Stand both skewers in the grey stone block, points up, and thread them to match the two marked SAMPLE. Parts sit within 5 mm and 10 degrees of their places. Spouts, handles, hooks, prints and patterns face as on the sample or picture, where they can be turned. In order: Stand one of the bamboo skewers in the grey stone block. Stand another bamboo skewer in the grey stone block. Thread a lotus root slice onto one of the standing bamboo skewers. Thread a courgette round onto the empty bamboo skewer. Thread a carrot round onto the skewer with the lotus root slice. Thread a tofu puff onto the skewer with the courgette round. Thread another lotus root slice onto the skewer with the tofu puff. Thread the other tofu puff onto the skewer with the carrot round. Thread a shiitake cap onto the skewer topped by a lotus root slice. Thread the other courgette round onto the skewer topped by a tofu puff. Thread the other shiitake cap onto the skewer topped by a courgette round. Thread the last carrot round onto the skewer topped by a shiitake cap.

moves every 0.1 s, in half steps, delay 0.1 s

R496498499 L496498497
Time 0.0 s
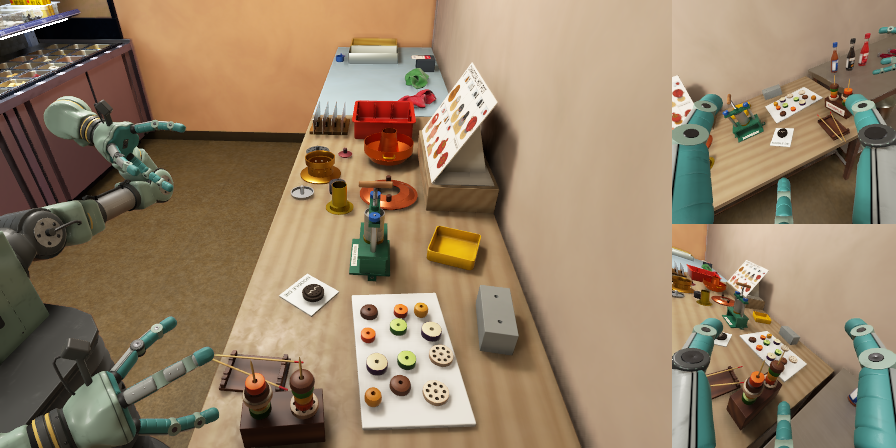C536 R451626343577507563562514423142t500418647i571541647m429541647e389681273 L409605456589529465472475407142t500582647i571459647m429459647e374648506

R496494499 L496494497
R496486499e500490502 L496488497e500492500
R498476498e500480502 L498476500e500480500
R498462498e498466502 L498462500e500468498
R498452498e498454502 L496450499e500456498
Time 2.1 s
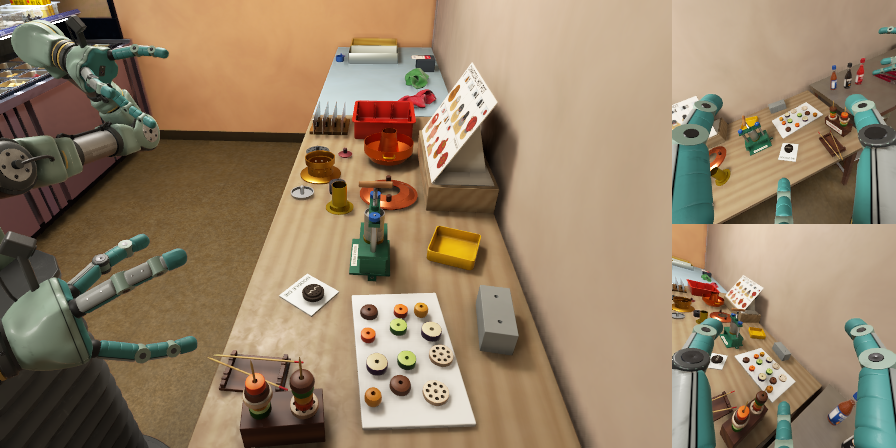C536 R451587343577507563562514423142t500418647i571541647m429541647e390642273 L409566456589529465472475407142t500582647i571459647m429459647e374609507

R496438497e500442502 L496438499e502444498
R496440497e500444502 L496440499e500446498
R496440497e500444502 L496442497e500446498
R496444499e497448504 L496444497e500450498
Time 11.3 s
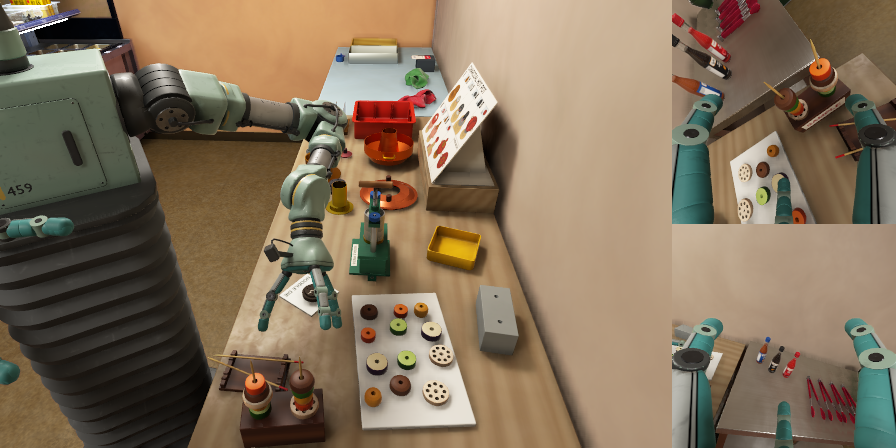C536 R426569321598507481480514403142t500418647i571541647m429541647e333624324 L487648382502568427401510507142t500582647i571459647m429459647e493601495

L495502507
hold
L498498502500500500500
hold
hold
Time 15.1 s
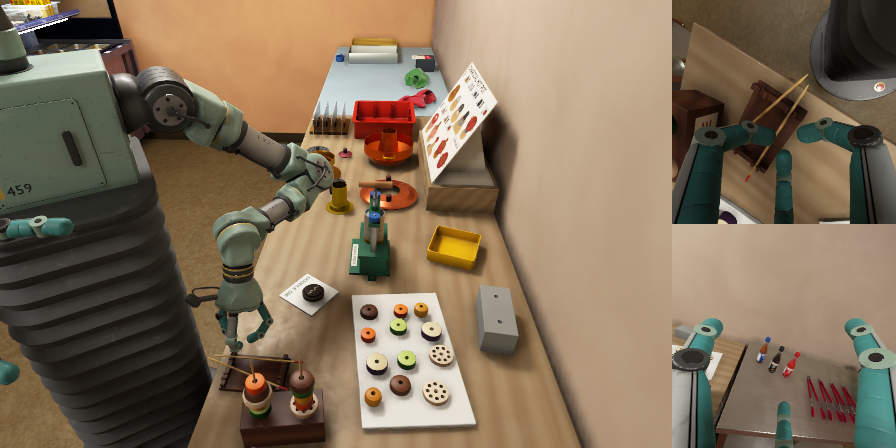C536 R426569320598507481480514403142t500418647i571541647m429541647e333624324 L450682399496595469420515557024t500523633i516491633m484491633e484628480

Lt500497500i500501500m500501500
Lt500497498i496503497m504503497
Lt500498501i502499501m498498501
hold
hold
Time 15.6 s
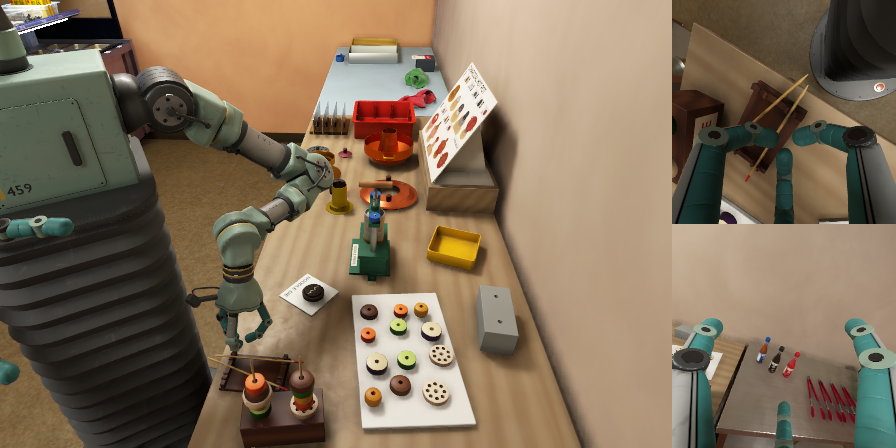C536 R426569321598507481480514403142t500418647i571541647m429541647e333624324 L450682399496595469420515557016t500518631i513493631m487493631e484628480

hold
L496496501
hold
hold
hold
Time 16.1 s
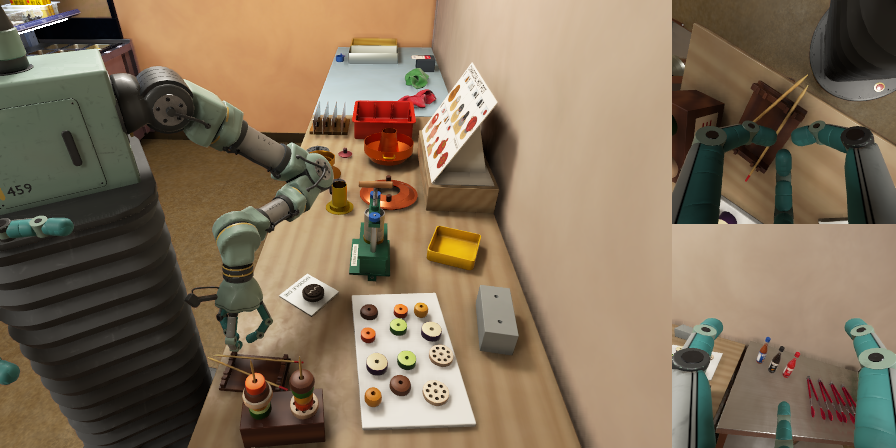C536 R426569320598507481480514403142t500418647i571541647m429541647e333624324 L450682399496595469419515557019t500518633i515491632m485491632e484628480

hold
L507510497
L514526492
L523540488502500498500
L525546485
L519542485
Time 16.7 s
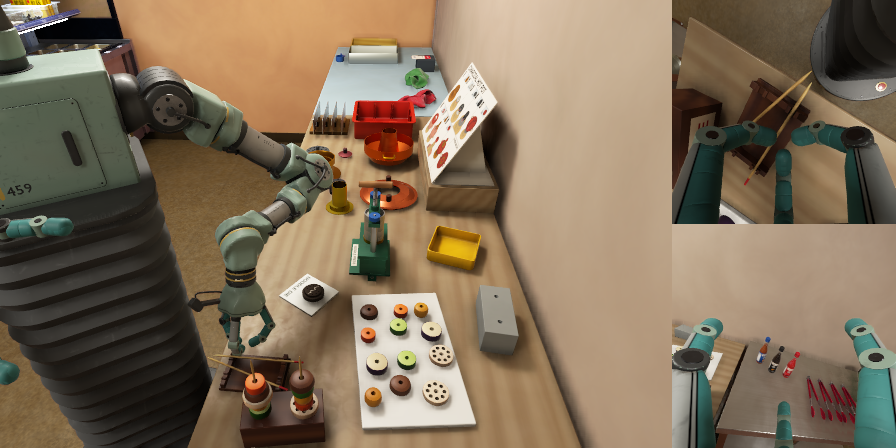C536 R426569321598507481480514403142t500418647i571541647m429541647e333624324 L452685398496595469420515557019t500518633i515491632m485491632e484628480

L508534489
L501520494
hold
hold
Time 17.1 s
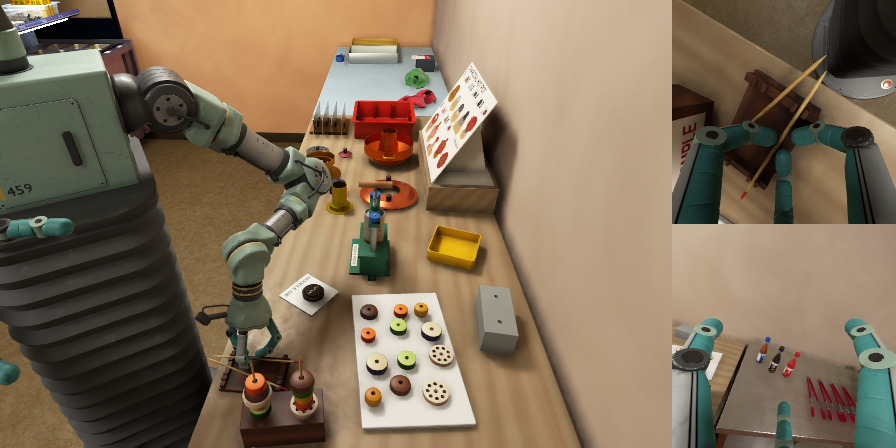C536 R426569320598507481480514403142t500418647i571541647m429541647e333624324 L454692396496595470420515558019t500518633i515491632m485491632e483630479

hold
L498500500
L498502498t500496500i497502500m503502500
Lt500495500i496502500m504503500
Lt500495500
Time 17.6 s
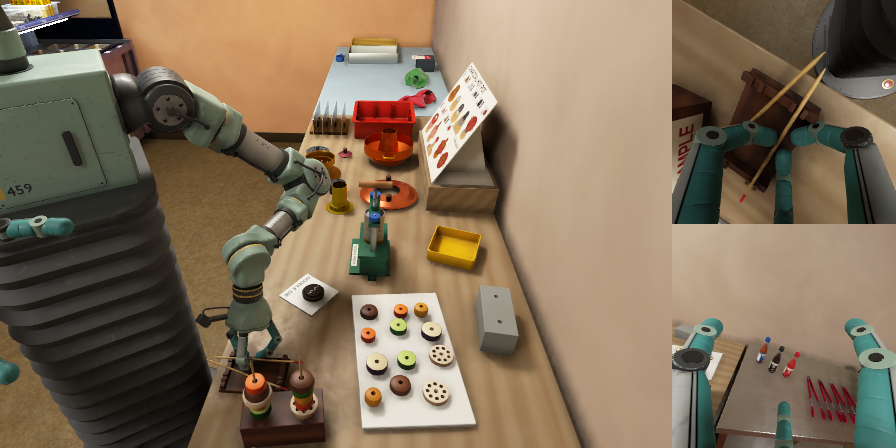C536 R426569320598507481480514403142t500418647i571541647m429541647e333624324 L454692395496595470420515558017t500516633i514492632m486491633e482630478

Lt500495500i496502500m504503500
Lt500496500i496502500m504503500
Lt500496500i496502500m504502500
Lt500495500i499500500m505502500
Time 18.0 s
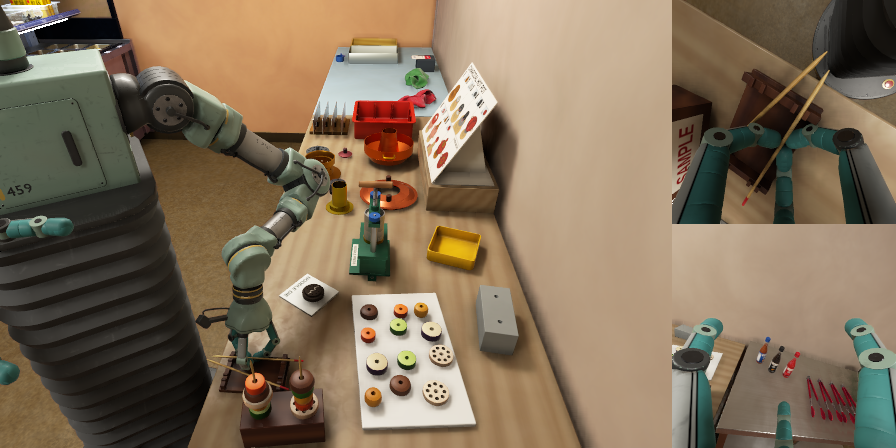C536 R426569320598507481480514403142t500418647i571541647m429541647e333624324 L454692395496595470420515558006t500510633i510494633m490495633e482631478

Lt500501500m505502500
Li501500499m505503499
Lt500497498i495503497m503502497
Lt500493496i492505495m506503494
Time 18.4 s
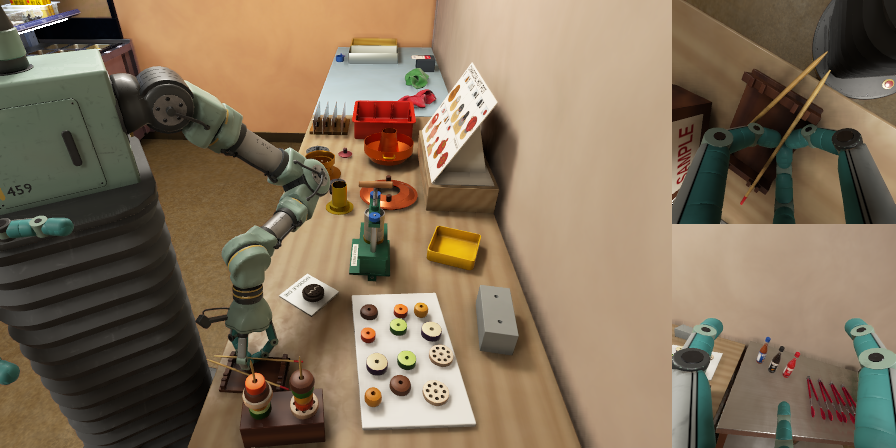C536 R426569320598507481480514403142t500418647i571541647m429541647e333624324 L454692395496595470420515558004t500510633i511494633m494497633e482631478

Lt500491495i489506493m508504492
hold
hold
hold
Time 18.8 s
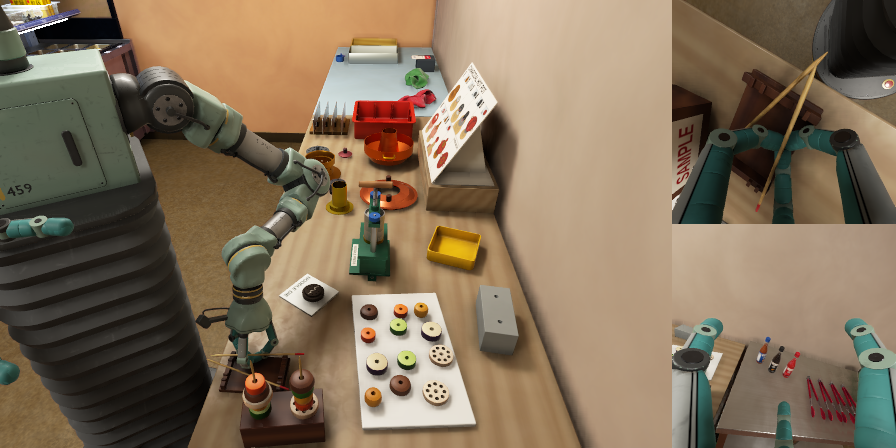C536 R426569320598507481480514403142t500418647i571541647m429541647e333624324 L454692395496595470420515558000t500507632i507496631m495495632e482631478

hold
Lt500494496
hold
Lt500498499i497501499m503502498
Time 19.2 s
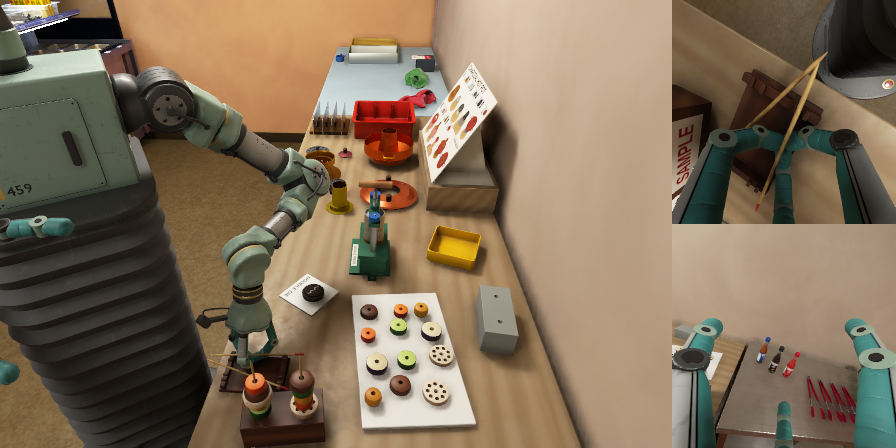C536 R426569320598507481480514403142t500418647i571541647m429541647e333624324 L454692395496595470420515558000t500506632i507496631m495496632e482631478

Lt500499499i499501500m501502499
Lm501501499
Lt500499499i499501499
hold
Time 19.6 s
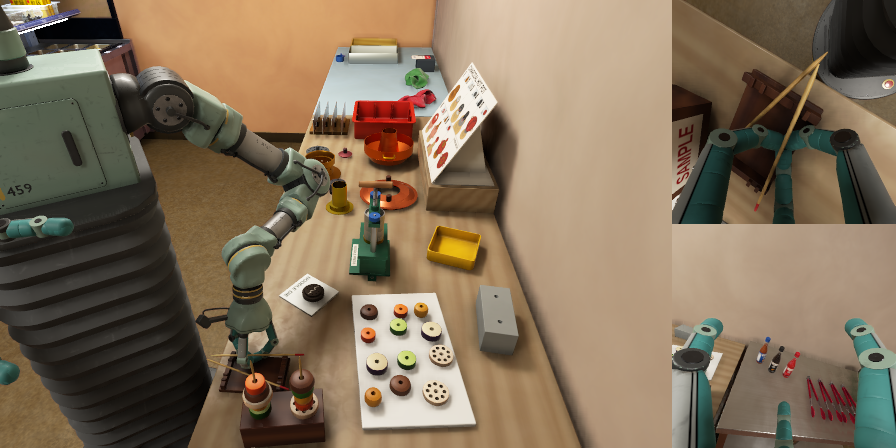C536 R426569320598507481480514403142t500418647i571541647m429541647e333624324 L454692395496595470420515558000t500507632i507496632m494496632e482631478

hold
hold
Li498501499
Lt500499499i499500500m501501499
Lt500503500i502498501m497499500
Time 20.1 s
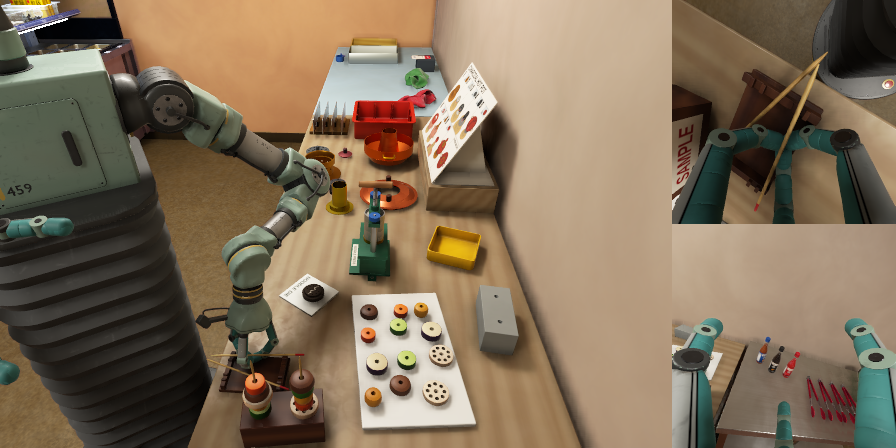C536 R426569320598507481480514403142t500418647i571541647m429541647e333624324 L454692395496595470420515558000t500508632i507496632m494496632e482631478

Lt500507500i505497501m494497500
Lt500507500i506497501m494497500
hold
hold
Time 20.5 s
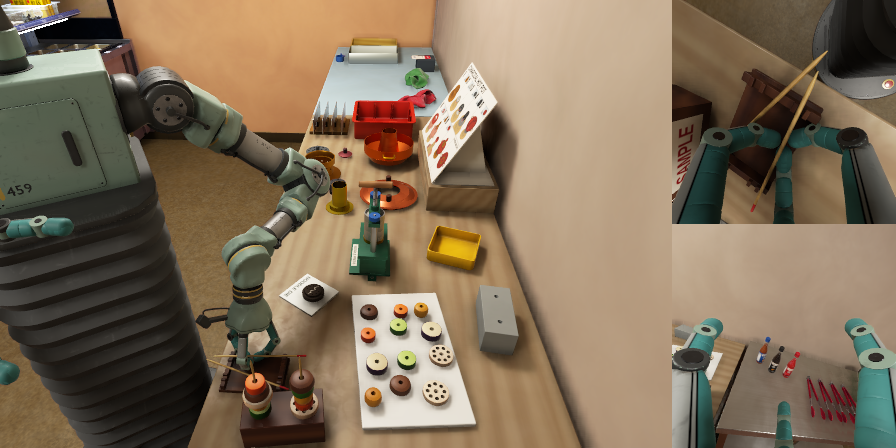C536 R426569320598507481480514403142t500418647i571541647m429541647e333624324 L454692395496595470420515558011t500514632i512493633m489493632e482631478

Li501499500
hold
Lm499500500
hold
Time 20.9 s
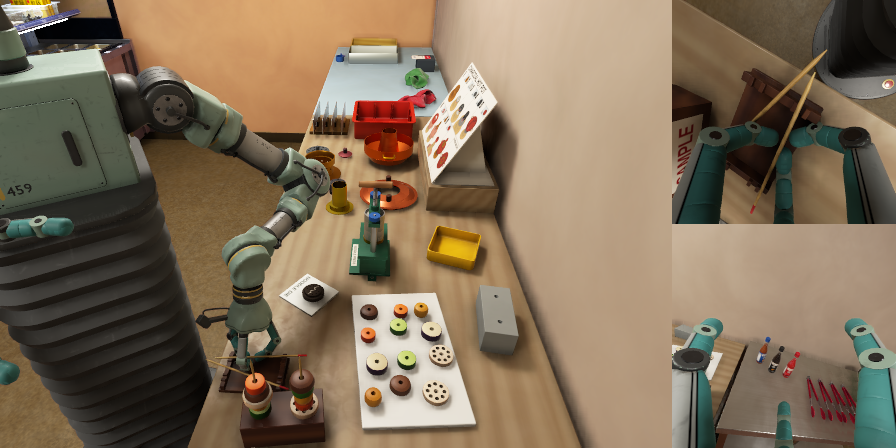C536 R426569320598507481480514403142t500418647i571541647m429541647e333624324 L454692395496595470420515558014t500515632i513492633m487493632e482631478

hold
hold
hold
hold
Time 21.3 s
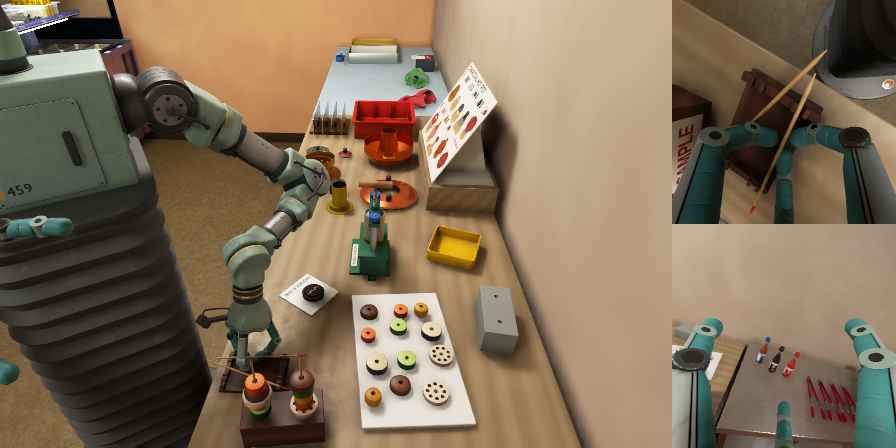C536 R426569320598507481480514403142t500418647i571541647m429541647e333624324 L454692395496595470420515558015t500515632i513492633m487493632e482631478

hold
L498496502500492502500
L497494504501484504500
L497494504500476508500
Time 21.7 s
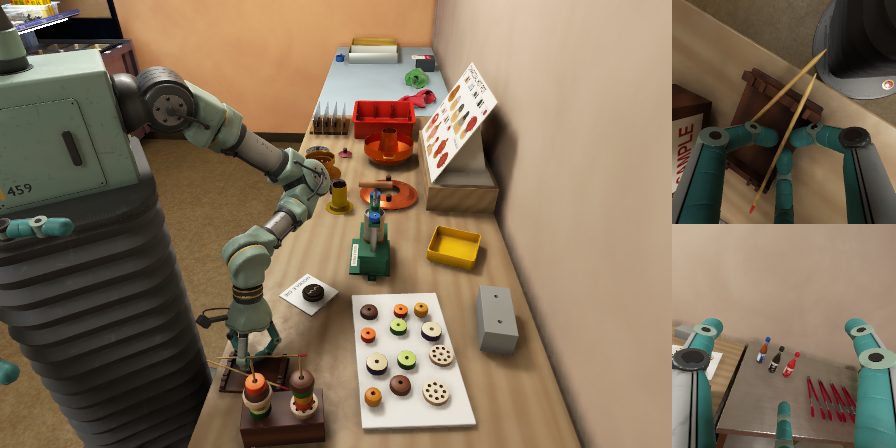C536 R426569320598507481480514403142t500418647i571541647m429541647e333624324 L454692395496595470419515556015t500515632i513492633m487493632e482631478

L497494504500474508500
hold
hold
hold
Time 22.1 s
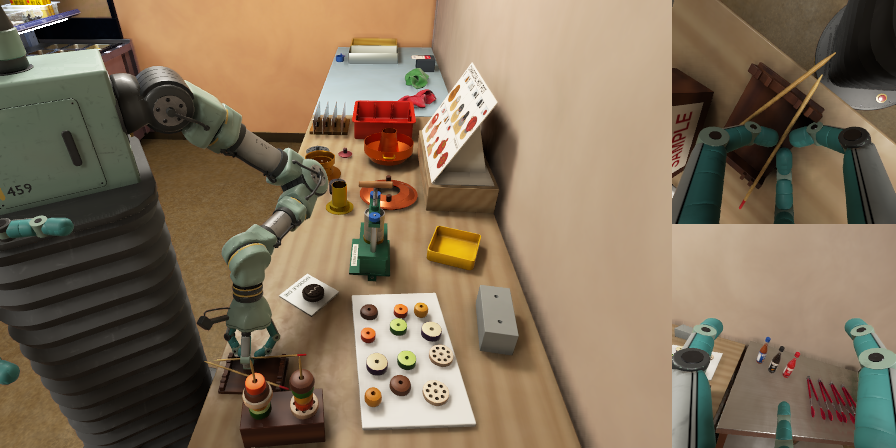C536 R426569321598507481480514403142t500418647i571541647m429541647e333624324 L454692396496595470412511546015t500515632i513492633m487493632e481631479

hold
Lt500496500i496502500m504502500
Lt500495500
Li496503500m504502500
Lt500496500i495503500m504502500
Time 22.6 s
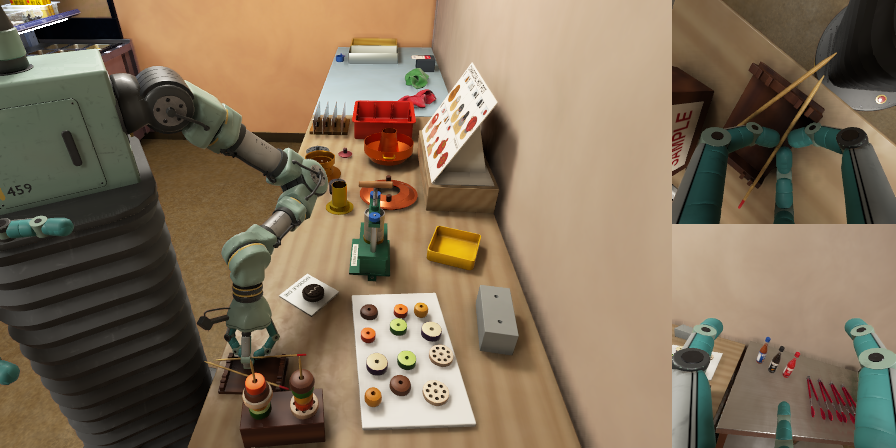C536 R426569320598507481480514403142t500418647i571541647m429541647e333624324 L454692396496595470412511545010t500512632i511493633m489494633e481631479

Lt500501500i500500499m504502500
Lt500501500i500500499m505502500
Lm505503500
Lt500498499i497502498m502501498
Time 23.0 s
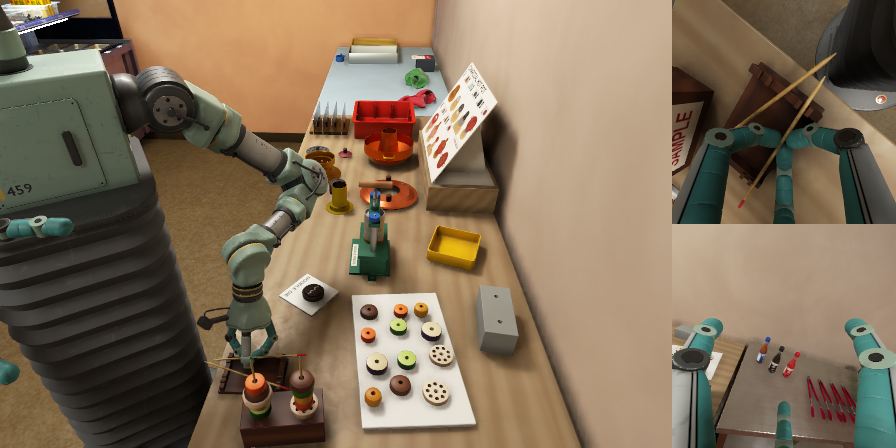C536 R426569320598507481480514403142t500418647i571541647m429541647e333624324 L454692396496595470412511545006t500511633i511494633m492496633e481631479

Lt500496498i493504496m505502496
Lt500493496i489505493m507503493
Lt500494496i489505493m508504493
hold
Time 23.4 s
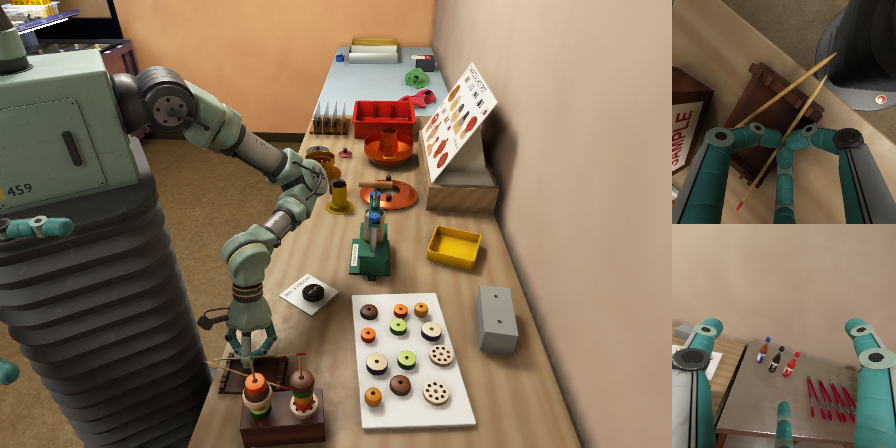C536 R426569320598507481480514403142t500418647i571541647m429541647e333624324 L454692396496595470412511545003t500509632i510495633m493497632e481631479

Lt500495497i490506493
hold
hold
hold
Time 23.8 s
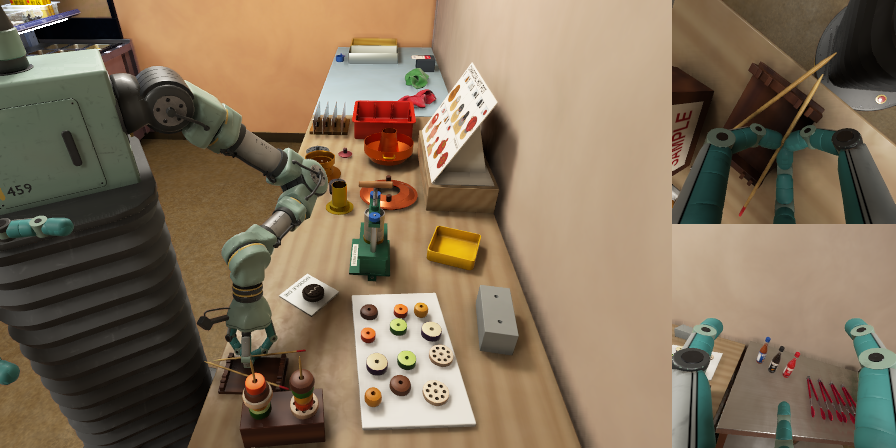C536 R426569320598507481480514403142t500418647i571541647m429541647e333624324 L454692396496595470412511545001t500508631i509495632m494497631e481631479

L500482502
L504466503502502498500
L517446505507508495500
L531434508512514492500
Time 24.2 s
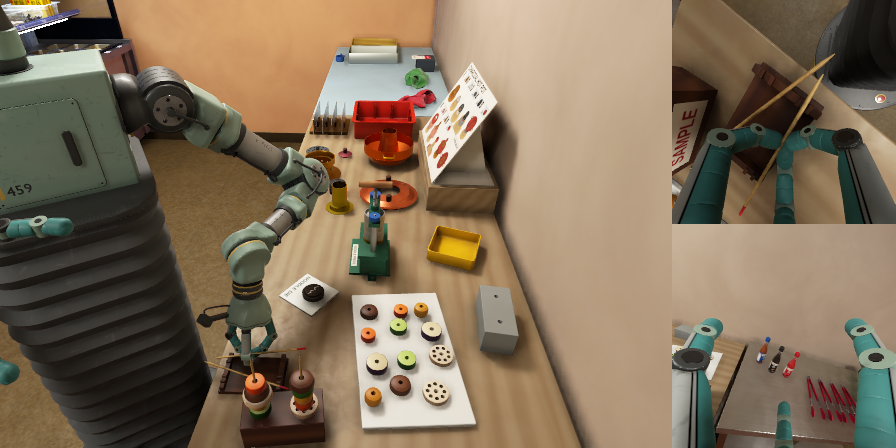C536 R426569321598507481480514403142t500418647i571541647m429541647e333624324 L455689396496595470412511546001t500508631i509495632m494497631e482631479

L551432512519524487500
L564436515523530484500
L574448516528536483500
L580456518530538483500
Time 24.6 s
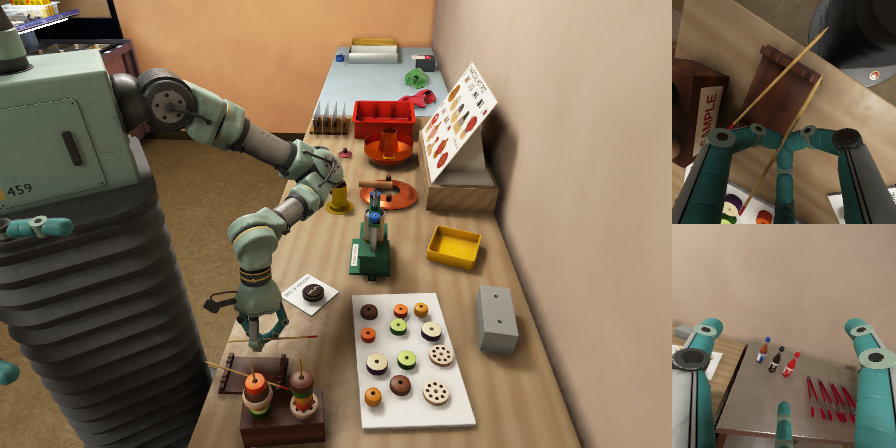C536 R426569320598507481480514403142t500418647i571541647m429541647e333624324 L463679398500598480419512558001t500508631i509495632m494497631e490623475

L582464518530540483500
L582468516529540485500e532460470
L582474516531540486500
L581478516531540488500
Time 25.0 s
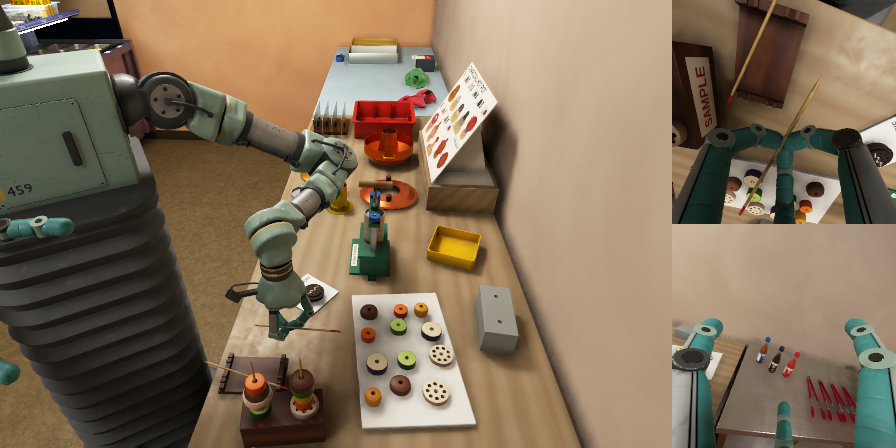C536 R426569321598507481480514403142t500418647i571541647m429541647e333624324 L476674401506600495434507575001t500508631i509495632m494497631e498614470

L582480516531540488500
L582482516531540488500
L583482514531540490500
L583484514531540490500
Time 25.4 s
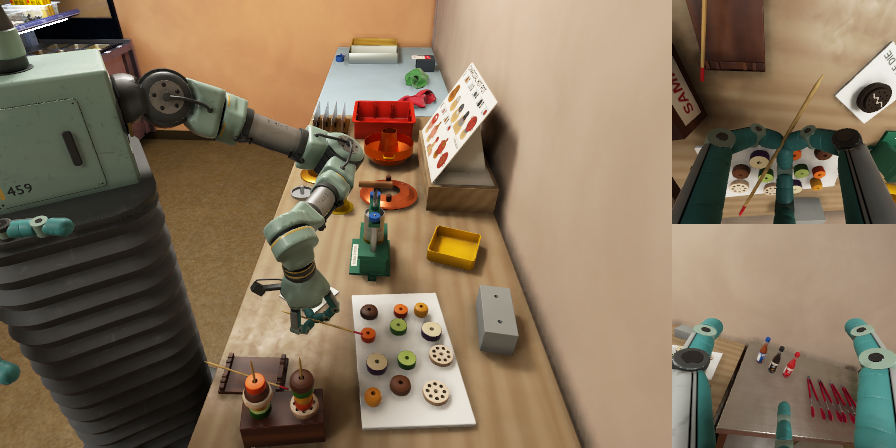C536 R426569321598507481480514403142t500418647i571541647m429541647e333624324 L490671404513599510453497588001t500508631i509495632m494497631e501610466

L583484514530540492500
L583484514530542492500
L585484512530542492500e504498478
L585484512530542492500e502502478
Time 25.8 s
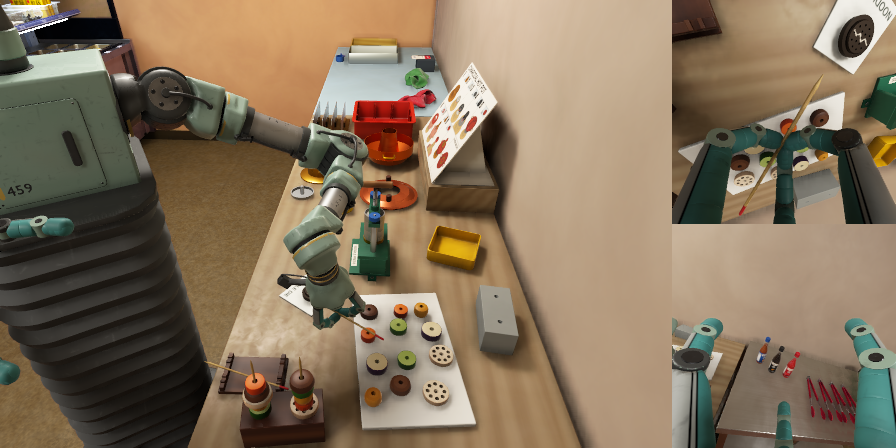C536 R426569321598507481480514403142t500418647i571541647m429541647e333624324 L504669406521595522473483595001t500508631i509495632m494497631e504607462

L585484512530540492500e500506478
L583484512530540494500
L584482510530540494500
L584482510532542494500
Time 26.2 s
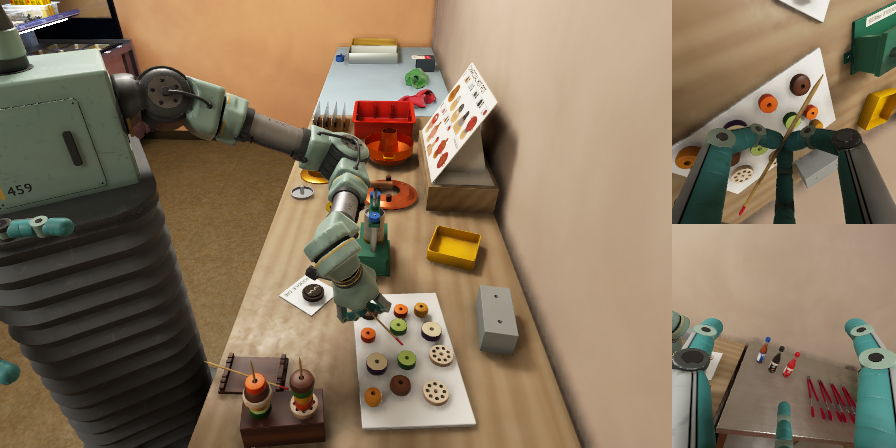C536 R426569321598507481480514403142t500418647i571541647m429541647e333624324 L518667408530590532494468595001t500508631i509495632m494497631e504607460

L584482508532542492500t500496499m508502495
L582482508532542492500
L580482507532540494500
L580480507532540494500
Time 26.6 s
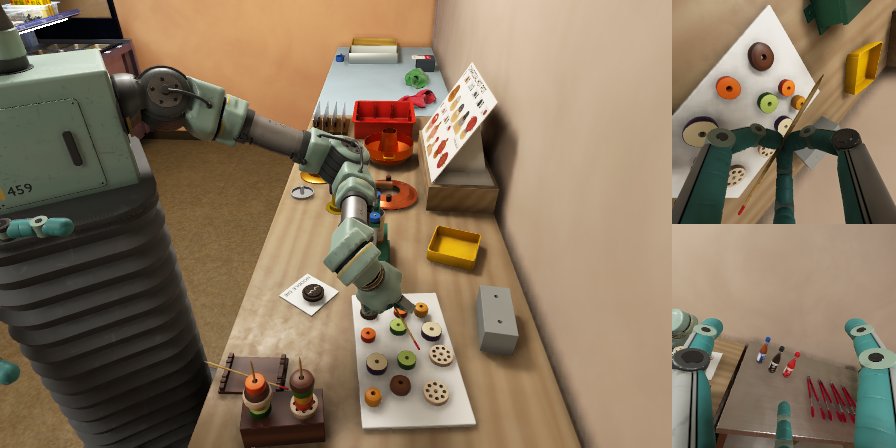C536 R426569321598507481480514403142t500418647i571541647m429541647e333624324 L532665410541582539513452587001t500508631i509495632m494497632e504607457

L578478507532540494500
L577476505532540492500
L575476504534540492500
L573476504534538490500
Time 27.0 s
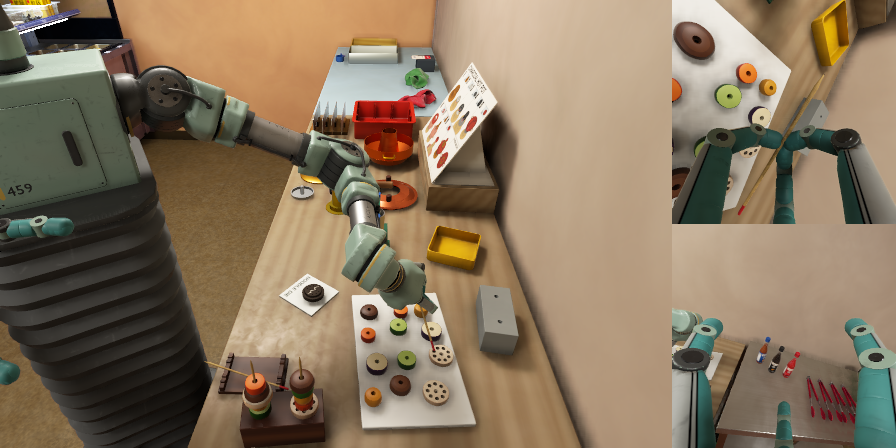C536 R426569321598507481480514403142t500418647i571541647m429541647e333624324 L545662411552574543529438572001t500508631i509495632m494497632e504608455

L571474503536538491500
L567472503536538491500
L565470500536536491500
L563468502537534489500i490506492
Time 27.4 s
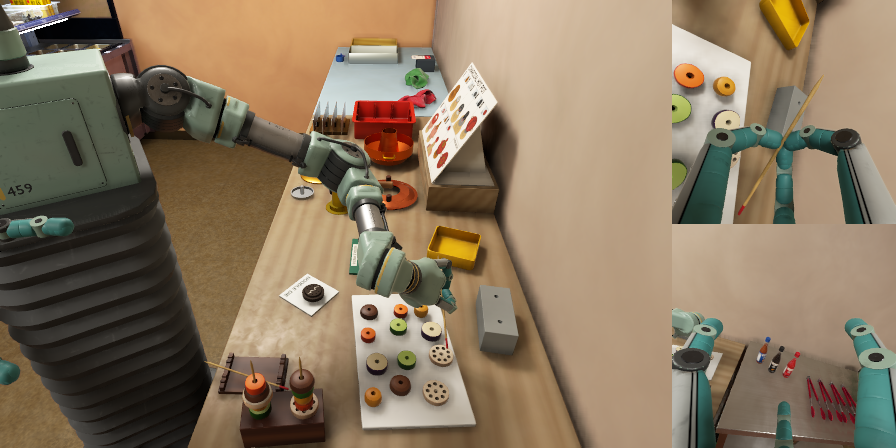C536 R426569320598507481480514403142t500418647i571541647m429541647e333624324 L557658411564563544539424552001t500508631i509495632m494497632e504608453

L559468501539534489500
L557468499539532487500
L555468498541532488500
L553466498541530486500
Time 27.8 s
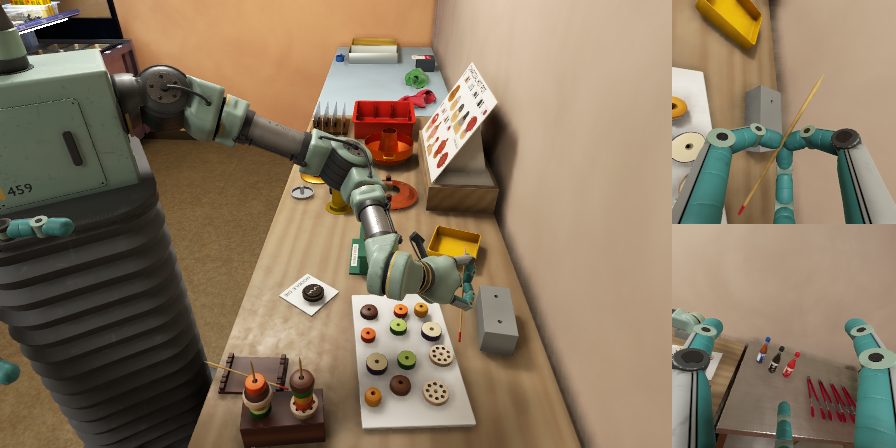C536 R426569321598507481480514403142t500418647i571541647m429541647e333624324 L568653411575549543541413527001t500508631i509495632m494497632e505606452

L551466498541528486500
L549466497543524486500
L547468497544522484500
L546468495546520484500
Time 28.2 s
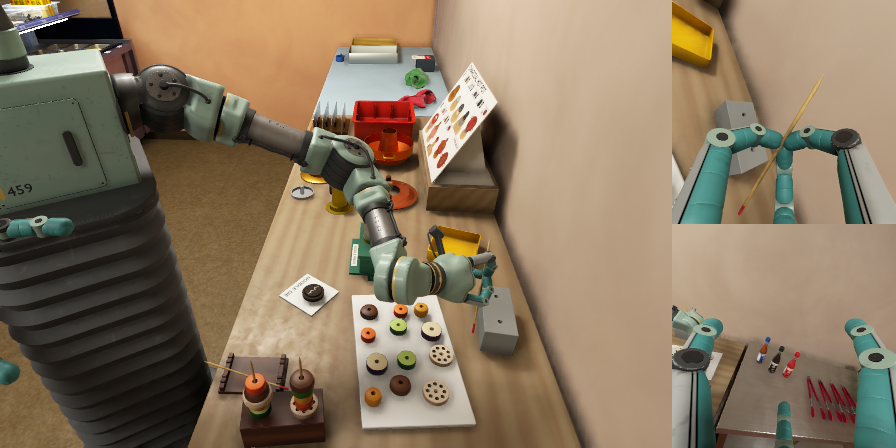C536 R426569321598507481480514403142t500418647i571541647m429541647e333624324 L577648410585534541537407500001t500508631i509495632m494497632e506604450

L544472496546520482500
L544474496546516482500
L539480497544514482500
L535486497540510483500
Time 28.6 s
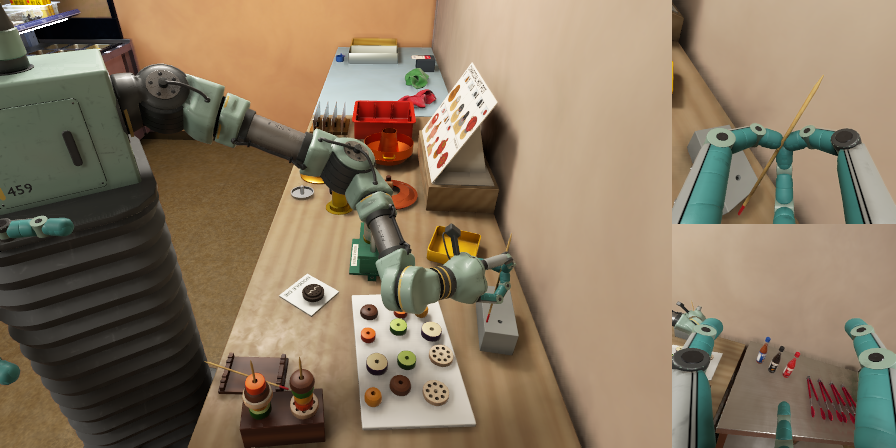C536 R426569320598507481480514403142t500418647i571541647m429541647e333624324 L585644410591515538527408473001t500508631i509495632m494497632e506604447

L527502495533508486500
L519514496527506489500
L511516498
hold
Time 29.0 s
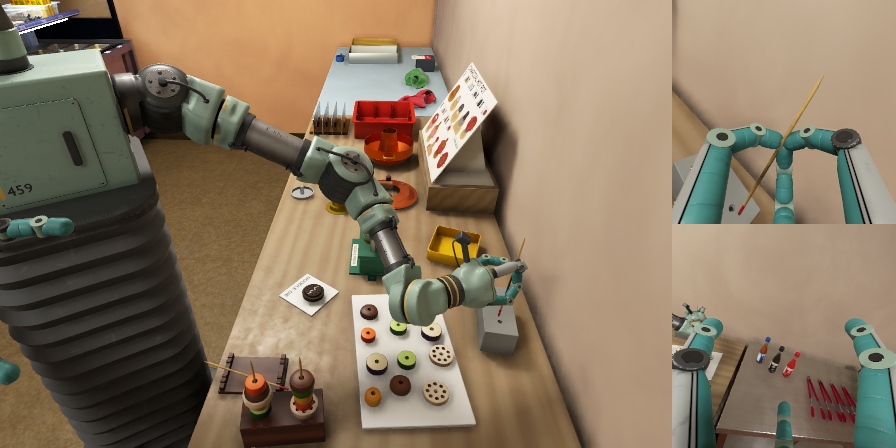C536 R426569321598507481480514403142t500418647i571541647m429541647e333624324 L590644409593502536519413455001t500508631i509495632m494497632e505606441

hold
hold
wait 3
L494494501
hold
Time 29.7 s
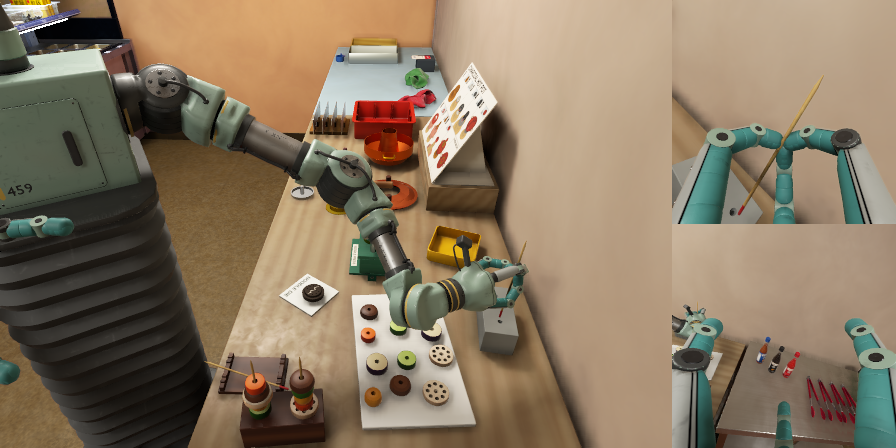C536 R426569321598507481480514403142t500418647i571541647m429541647e333624324 L590645409593500535518413453001t500508631i509495632m494497632e504608440

hold
L495494503
hold
hold
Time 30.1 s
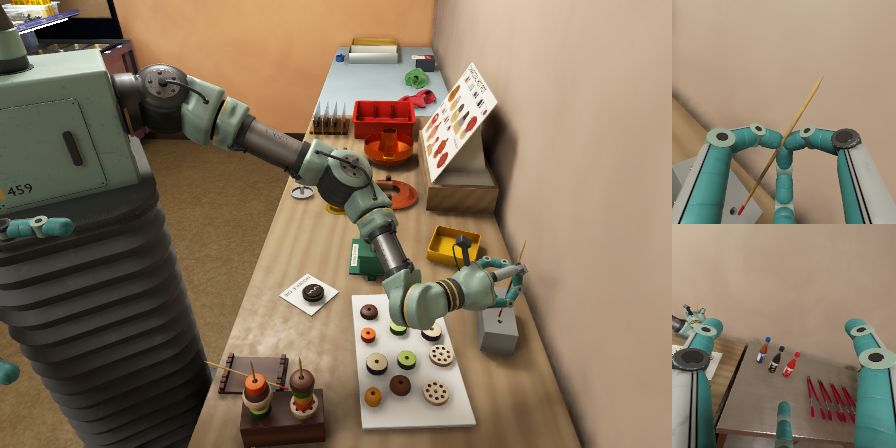C536 R426569321598507481480514403142t500418647i571541647m429541647e333624324 L590645409593500535518413453001t500508631i509495632m494497632e504608440

hold
L496502501503500496500
L498506502505500495500
L496510501508500491500
L497510504508500491500
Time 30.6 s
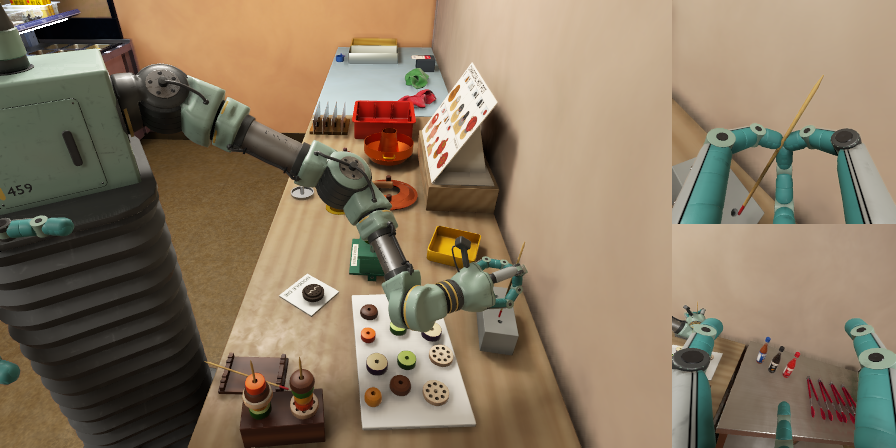C536 R426569321598507481480514403142t500418647i571541647m429541647e333624324 L590646409593498535517414452001t500508631i509495632m494497632e504608439

L496514501506500491500
L497516504505500493500
L495518503503500494500
L496518501503500496500
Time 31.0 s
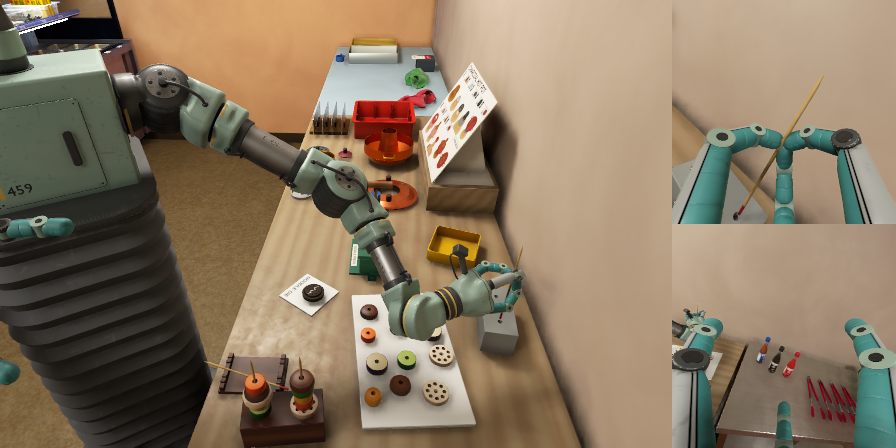C536 R426569320598507481480514403142t500418647i571541647m429541647e333624324 L590649409593493535513415449001t500508631i509495632m494497632e502611436

L496518501
L496522501
L496528501t500497498i489506491
L496536501
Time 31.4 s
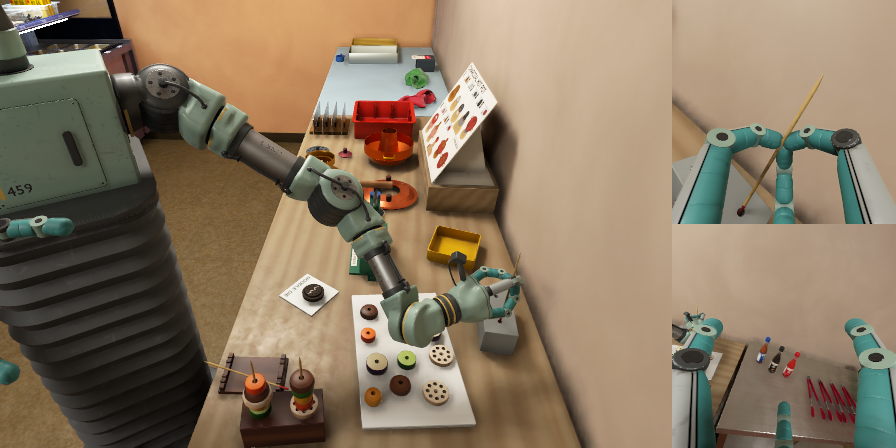C536 R426569321598507481480514403142t500418647i571541647m429541647e333624324 L590652409593491535512415448001t500508631i509495632m494497632e499614433

L496542501
L496544501
L496538501
L494528501
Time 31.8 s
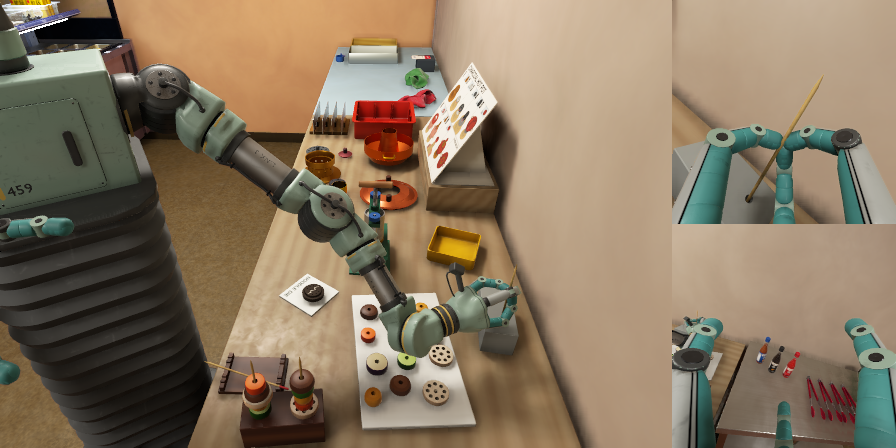C536 R426569321598507481480514403142t500418647i571541647m429541647e333624324 L590660409593491535512415448001t500508631i509495632m494497632e495619426

hold
L493502503
hold
Lt500496497i491506493m508504494
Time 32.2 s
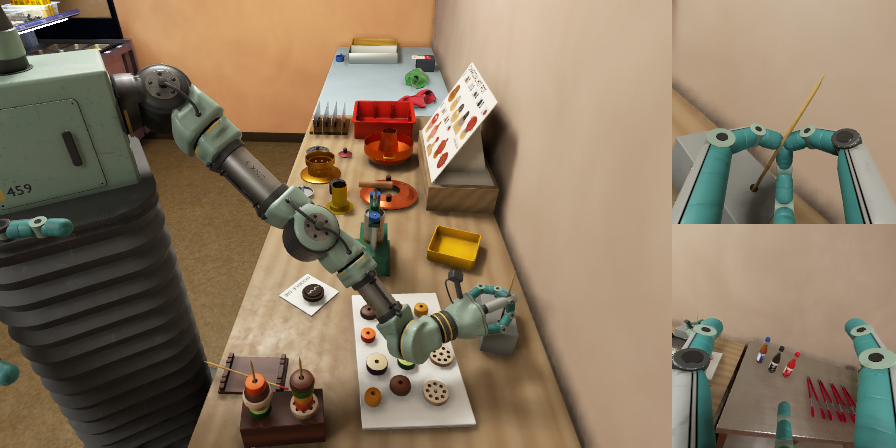C536 R426569320598507481480514403142t500418647i571541647m429541647e333624324 L590663409593491535512415448001t500508631i509495632m494497632e488624417

hold
hold
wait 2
L491492502
hold
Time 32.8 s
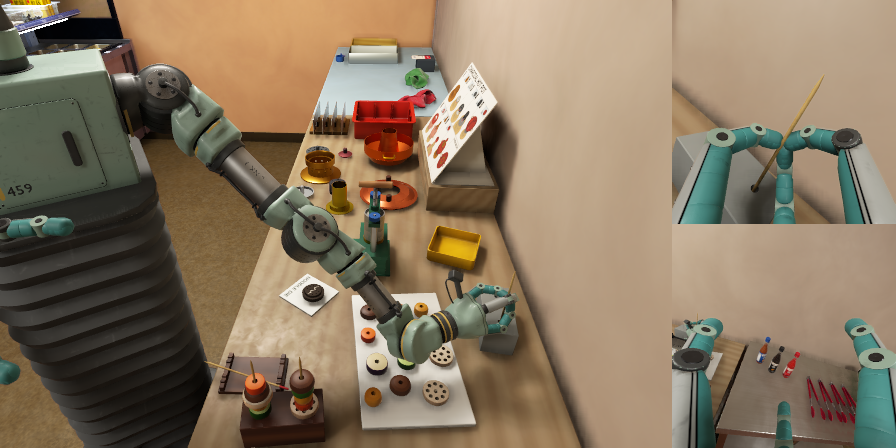C536 R426569321598507481480514403142t500418647i571541647m429541647e333624324 L590663409593492535512415448000t500508631i509495632m494498631e487624416

hold
hold
hold
Lt500498499i495503497m504502498
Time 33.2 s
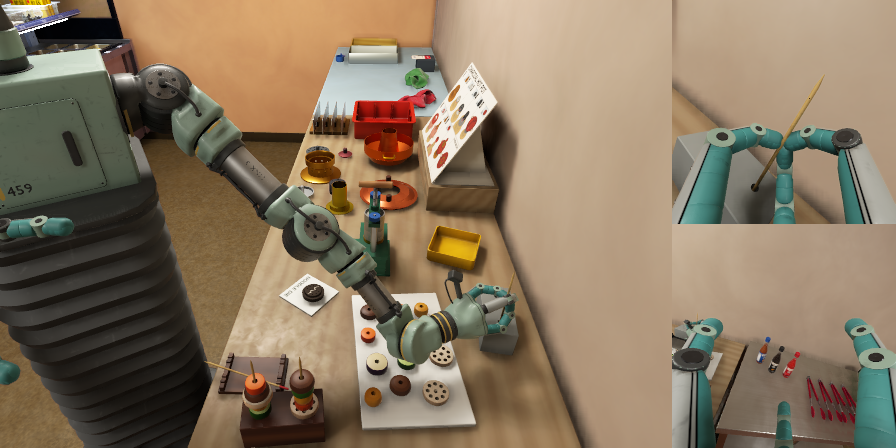C536 R426569321598507481480514403142t500418647i571541647m429541647e333624324 L590663409593491535512415448000t500508631i509495632m494498631e487624417

Lt500501500i499500500m501500500
Lt500502500i501499500m499499500
Lt500503500i502499500m498498500
Lt500503500i503498499m497498500
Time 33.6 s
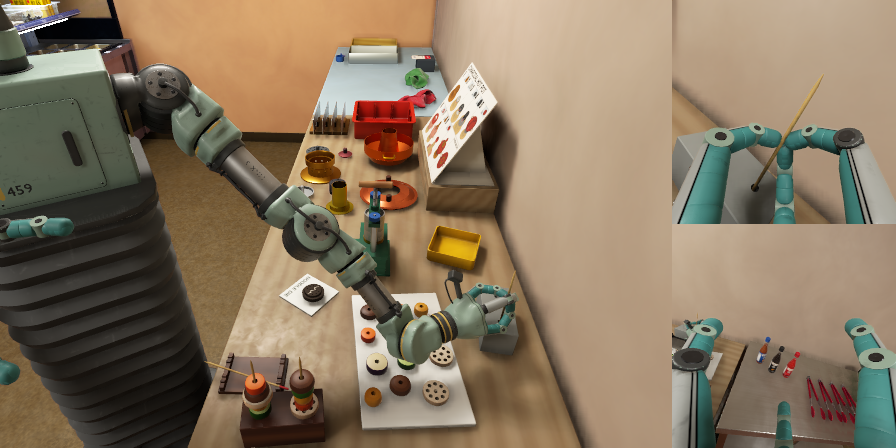C536 R426569320598507481480514403142t500418647i571541647m429541647e333624324 L590663409593491535512415448004t500510631i511494633m493497632e487624417

Lt500508500i506496499m491494500
Lt500508501i507496499m490493500
Li505497500m492495500
Lt500503501i502499500m496497501
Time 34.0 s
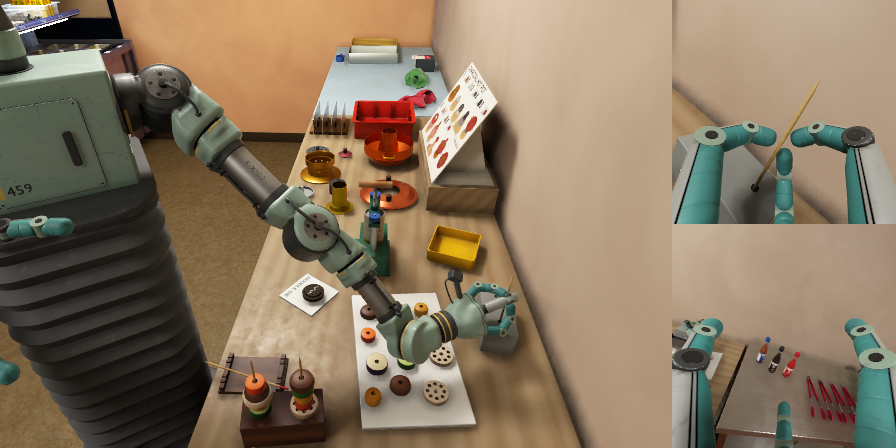C536 R426569321598507481480514403142t500418647i571541647m429541647e333624324 L590663409593491535512415448020t500518632i516491632m485492632e487624417

Lm499499501
L488494500t500498500i499501500m501500500
L474490495t500495499i496502498m504503498
L461488490t500499500i499500500m501501500
